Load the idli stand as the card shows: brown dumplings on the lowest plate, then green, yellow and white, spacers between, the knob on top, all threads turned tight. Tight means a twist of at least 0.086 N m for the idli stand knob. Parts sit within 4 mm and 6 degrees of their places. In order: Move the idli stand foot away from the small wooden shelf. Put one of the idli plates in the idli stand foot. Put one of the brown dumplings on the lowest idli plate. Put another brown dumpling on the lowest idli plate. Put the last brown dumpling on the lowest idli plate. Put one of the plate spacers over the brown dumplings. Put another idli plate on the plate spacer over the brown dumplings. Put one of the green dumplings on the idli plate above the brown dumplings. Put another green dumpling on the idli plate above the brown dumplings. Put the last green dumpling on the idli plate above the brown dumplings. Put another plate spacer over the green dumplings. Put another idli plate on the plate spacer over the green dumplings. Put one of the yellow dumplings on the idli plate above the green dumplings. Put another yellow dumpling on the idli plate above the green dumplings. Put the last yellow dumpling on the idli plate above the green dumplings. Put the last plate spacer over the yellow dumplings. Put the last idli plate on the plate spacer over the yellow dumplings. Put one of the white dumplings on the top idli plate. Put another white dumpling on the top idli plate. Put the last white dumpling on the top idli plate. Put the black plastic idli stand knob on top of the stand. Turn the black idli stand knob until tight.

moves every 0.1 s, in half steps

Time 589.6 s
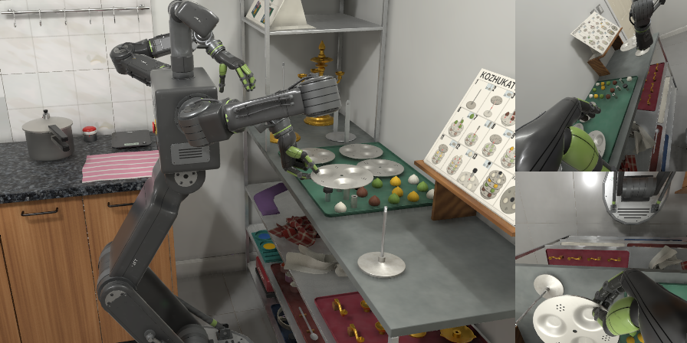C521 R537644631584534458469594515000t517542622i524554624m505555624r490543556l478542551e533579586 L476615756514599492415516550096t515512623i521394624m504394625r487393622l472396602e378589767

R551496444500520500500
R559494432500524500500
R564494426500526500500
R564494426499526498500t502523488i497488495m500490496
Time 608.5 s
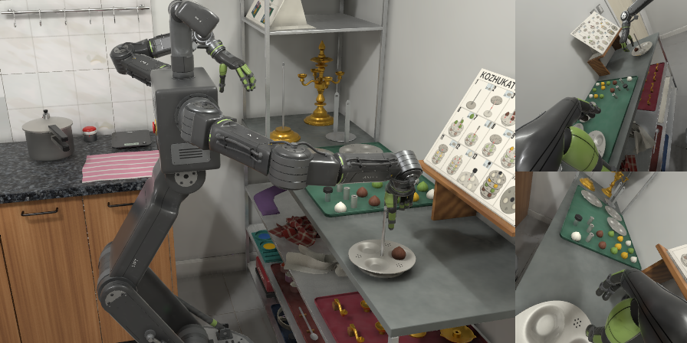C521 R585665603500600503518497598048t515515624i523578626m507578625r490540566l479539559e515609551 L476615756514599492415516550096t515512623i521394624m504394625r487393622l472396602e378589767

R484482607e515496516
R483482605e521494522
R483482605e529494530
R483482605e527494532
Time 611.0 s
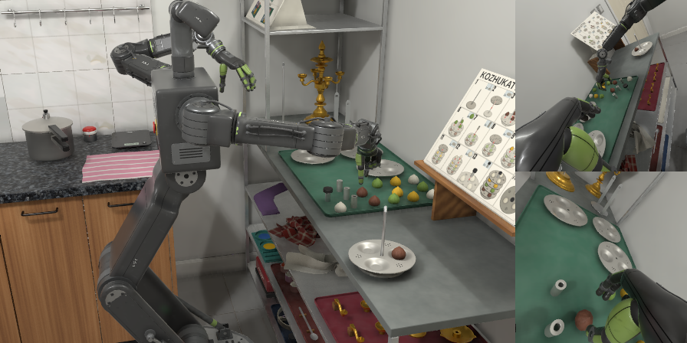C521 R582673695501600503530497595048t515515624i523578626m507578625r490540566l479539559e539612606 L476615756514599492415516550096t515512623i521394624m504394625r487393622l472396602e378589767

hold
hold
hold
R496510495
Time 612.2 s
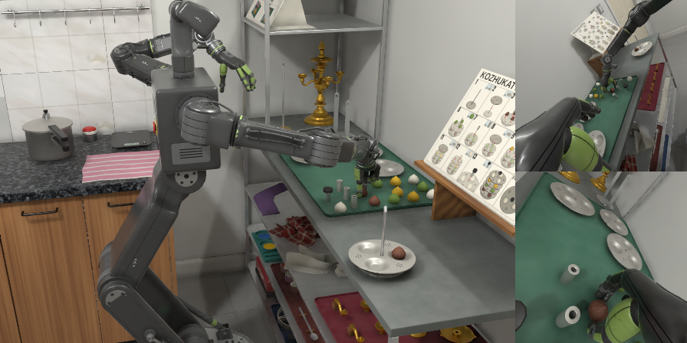C521 R582685693501600503529497596039t515520624i523574626m507573625r490540566l479539559e538619606 L476615756514599492415516550096t515512623i521394624m504394625r487393622l472396602e378589767

R499502498t500504500i500495500m500495500
R499502498t500504500i500494500m500494500
R499502496t500501500i500494500m500497500
Rt500499500i500494500m500500499
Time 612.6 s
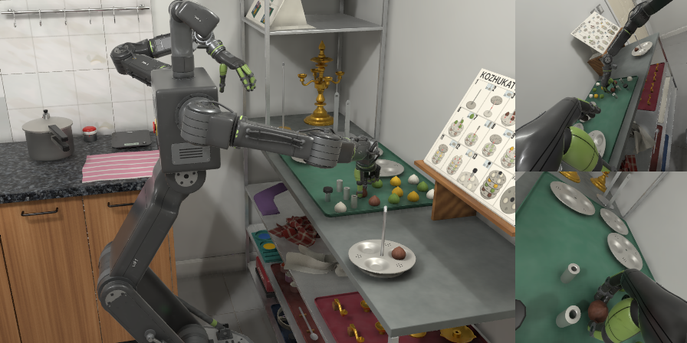C521 R582686693501600503529497596031t515522625i524567626m507569626r490540566l479539559e538619606 L476615756514599492415516550096t515512623i521394624m504394625r487393622l472396602e378589767

Ri500497500
Rt500506499i500499499m500497499
Rt501512498i500498499m499494499r500500497l500500497
R499496498t500508499i500499500m500496500
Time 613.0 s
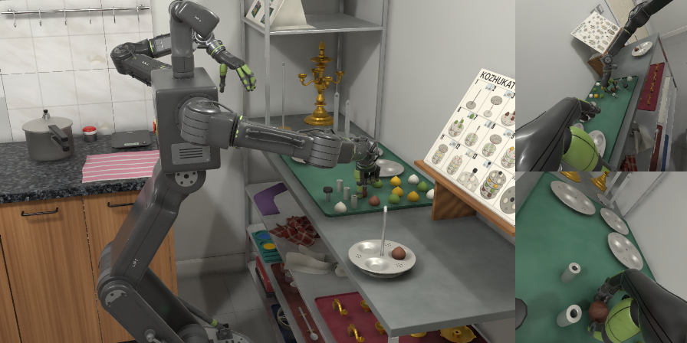C521 R582686693501600503529497596030t515522624i524565625m507568625r490540566l479539559e538619606 L476615756514599492415516550096t515512623i521394624m504394625r487393622l472396602e378589768

R499480498i500498499r500500497
R499458498t500508499i499497499m500495499r500500497l501501498
R500436496500504500500i499496499r500500497l501501498e506460487
R502426493500508500500t501509498i499496499m499494498l501501498e507448484
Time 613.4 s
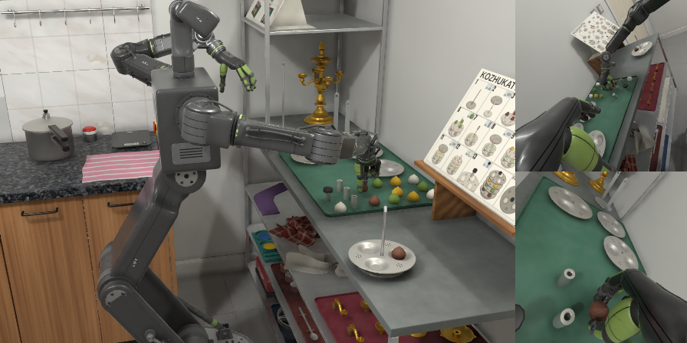C521 R582679693501600503530497595028t515524625i524565625m507567626r490540561l479540555e539615604 L476615756514599492415516550096t515512623i521394624m504394625r487393622l472396602e378589767

R504430488500520500500r500500497l500500498
R504442483500532500500
R505446481500538500500r500501497l500500498
R505448481500538500500t500510498i500496499m500494498l500501498
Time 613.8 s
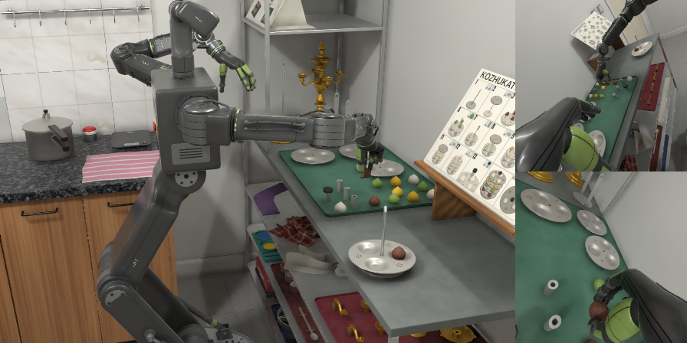C521 R583666690502600502549497587026t516524624i523564625m506566625r490540558l479540553e539603600 L476615756514599492415516550096t515512623i521394624m504394625r487393622l472396602e378589767

R507448480500538500500t500511498i500495499
R507448480500538500500m500494498r499501499l500501499
R507448478500538500500t500511498i499495499m500493498l500501499e496454495
R505450479500538500500i499495499r499501499
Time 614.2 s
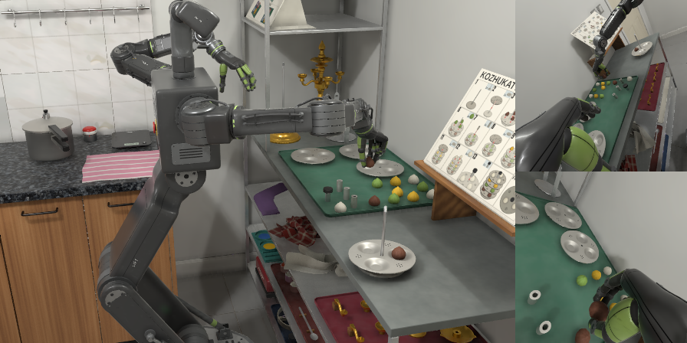C521 R584657686502600502569497573025t515525624i524564625m506566625r490542557l478541552e539594597 L476615756514599492415516550096t515512623i521394624m504394625r487393622l472396602e378589768

R505448479500540500500
R507448480500540500500t501510498m500494498r500501499
R507448480500538500500t501511498
R507450478500538500500t501510498i499497499m500495498
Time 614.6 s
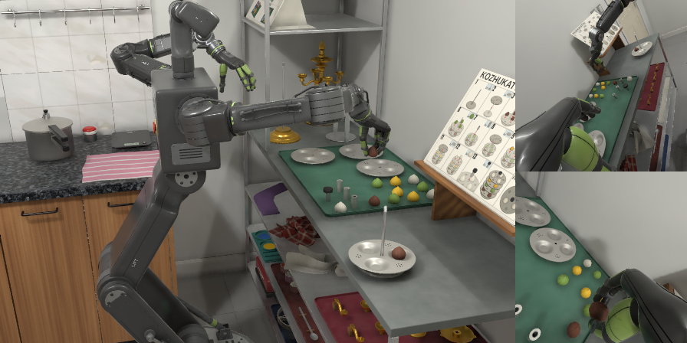C521 R586646682503600502587497550024t515525624i524563625m506565625r490542556l478542551e538587597 L476615756514599492415516550096t515512623i521394624m504394625r487393622l472396602e378590768

R507450478500538500500t501508498m500496498
R504452477498538501500i500497499e492462514
R503458473497538499500
R501464470499538498500
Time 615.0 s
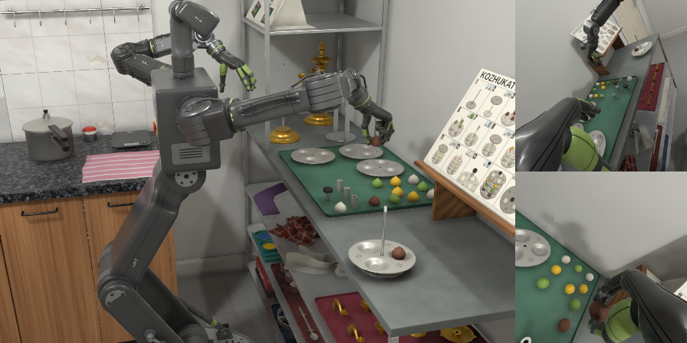C521 R588635677503600500598497520024t515525624i524563625m507565625r490543556l478542551e536579599 L476615756514599492415516550096t515512623i521394624m504394625r487393622l472396602e378589768

R499472464500538500500
R499474460500538500500
R498480456500538500500
R497486454498538501500
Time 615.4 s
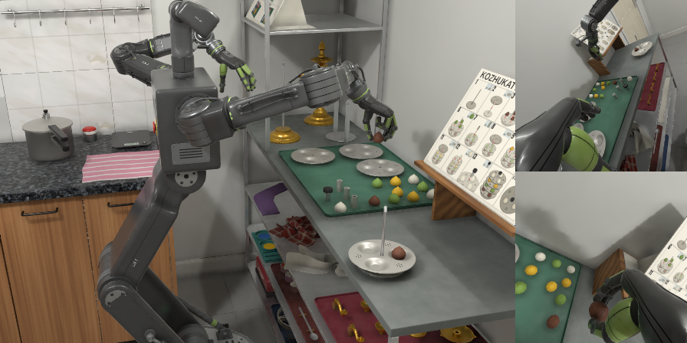C521 R588630669503600500600497492024t515525624i524563625m507565625r490543556l478542551e535576598 L476615756514599492415516550096t515512623i521394624m504394625r487393622l472396602e378589768

R494490451498538501500
R492496447500538500500e494486490
R490504442500538500500
R487508439500538500500
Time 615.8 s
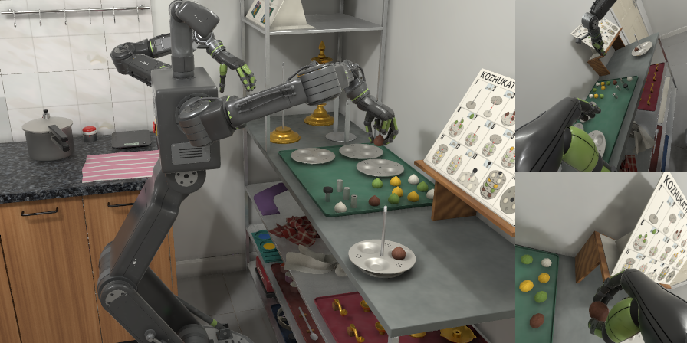C521 R586630658503600499593497464024t515525624i524563625m507565625r490543556l478542551e534574596 L476615756514599492415516550096t515512623i521394624m504394625r487393622l472396602e378589768

R487512439498538501500
R488514440498538501500
R488518442500538500500
R486522441500538500500
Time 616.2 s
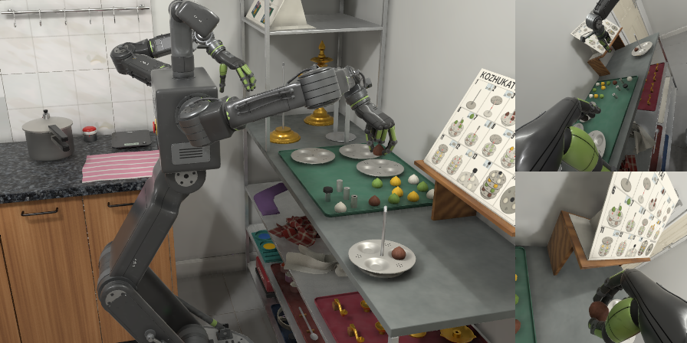C521 R584633647503600498581497442024t515525624i524563625m507565625r490543556l478542551e533576591 L476615756514599492415516550096t515512623i521394624m504394625r487393622l472396602e378589768

R485526439498538501500e497506482
R484528437498538501500
R484530436499538498500
R482534432500538500500
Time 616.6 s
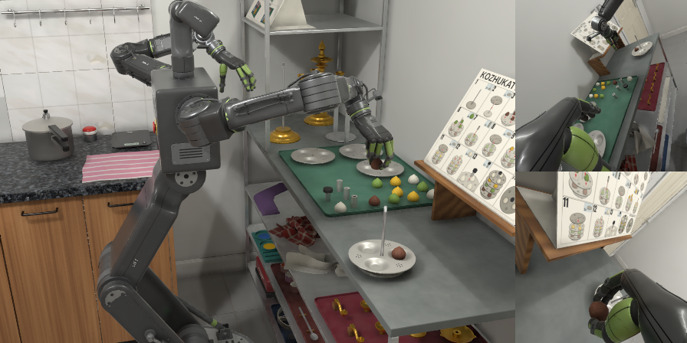C521 R581639635502600497562497421024t515525624i524563625m507565625r490543556l478542551e533578586 L476615756514599492415516550096t515512623i521394624m504394625r487393622l472396602e378589768

R481538428500538500500
R481540428500538500500
R479546424500538500500e493522466
R479548424500538500500e491520465
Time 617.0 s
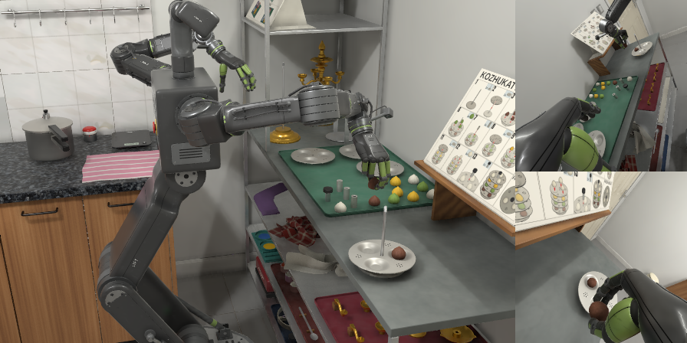C521 R577649618502600497534497406024t515525624i524563625m507565625r490543556l478542551e532583579 L476615756514599492415516550096t515512623i521394624m504394625r487393622l472396602e378589768

R478552421498538501500
R475554419498538501500
R475554419500536500500
R477552425500534500500
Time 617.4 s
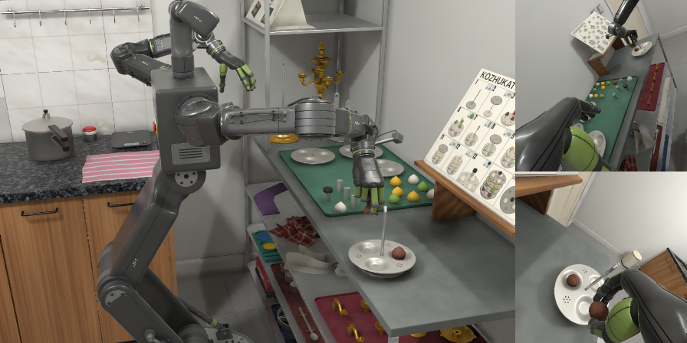C521 R572661601500600497506497400024t515525624i524563625m507565625r490543556l478542551e529589570 L476615756514599492415516550096t515512623i521394624m504394625r487393622l472396602e378589768

R483542440500526500500
R489528459500516500500
R493512481500508500500
hold
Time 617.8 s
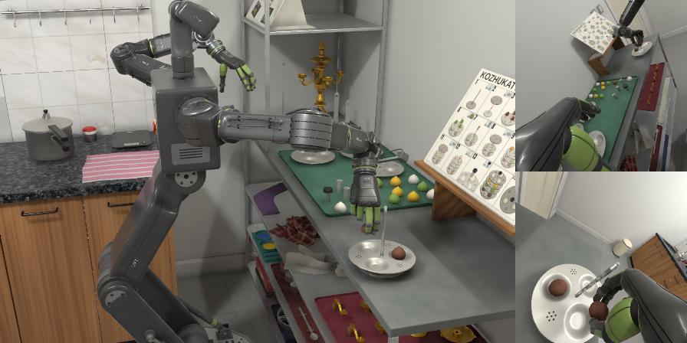C521 R570668592500600497492497400024t515525624i524563625m507565625r490543556l478542551e527593565 L476615756514599492415516550096t515512623i521394624m504394625r487393622l472396602e378589768

R498498501
hold
hold
hold
R505514502
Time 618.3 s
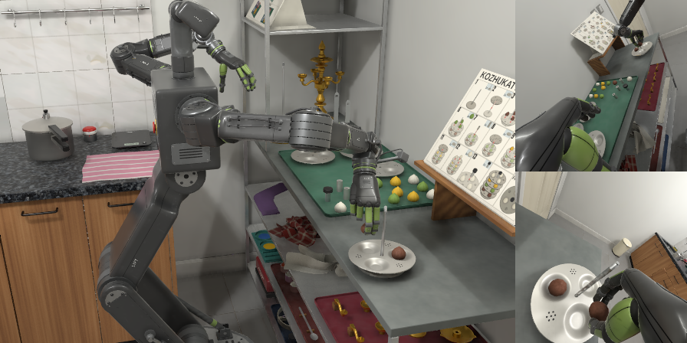C521 R570668592500600497492497400024t515525624i524563625m507565625r490543556l478542551e527593565 L476615756514599492415516550096t515512623i521394624m504394625r487393622l472396602e378589768

R511530506e511506517
R511542506
R508546503m499495498
R503544501
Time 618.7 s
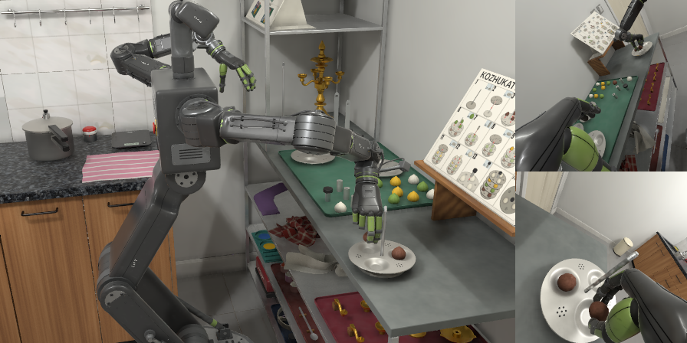C521 R572675593500600497492497400024t515525624i524563625m507565625r490543556l478542551e529597569 L476615756514599492415516550096t515512623i521394624m504394625r487393622l472396602e378590768

R499536498
R499518498
Rt501506499i499498500m500496499
Rt500502500i500499500m500499500
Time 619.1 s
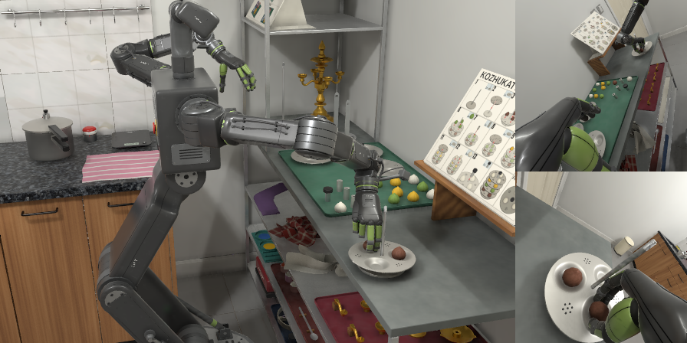C521 R572681593500600497492497400024t515525624i524563625m506565625r490543556l478542551e530599570 L476615756514599492415516550096t515512623i521394624m504394625r487393622l472396602e378590768

Rt500499500i500501500m500501500
Rt500497500i500502500m500502500
hold
hold
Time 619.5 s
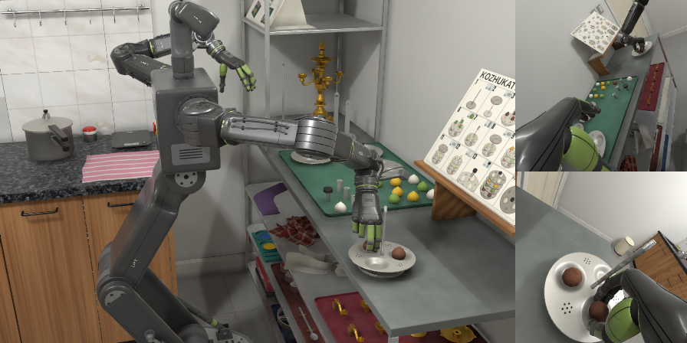C521 R572681593500600497492497400029t515523624i524565625m506567625r490543556l478542551e530599570 L476615756514599492415516550096t515512623i521394624m504394625r487393622l472396602e378590768

Rt500497500i500502500m500502500
R497496499t500499500i500505500m500503500r500499502l500499501
R497494499t500497500i500507500m500505500r500498502
R500490500500502500500i500506500m500504500r500498506l501498505
